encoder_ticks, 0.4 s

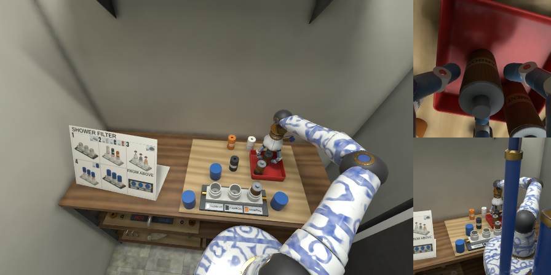R joints 48 77 69 81 -72 72 -135, 599 -106 83, 0 1 -100, -96 29 0, 53, tips 0 -35 147, 30 17 147, -30 18 147. Torso joints 557. Base. Head 5 47. Camera 20 157 821, 68 5 -73, 8 -100 0
2593,2920,2836,2967,1225,2870,508,53,0,-35,147,30,17,147,-30,18,147,557,0,0,2048,2099,2584

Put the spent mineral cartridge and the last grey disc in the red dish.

2597,2892,2851,2968,1250,2890,502,54,0,-34,147,30,17,147,-31,18,147,557,0,0,2048,2099,2584
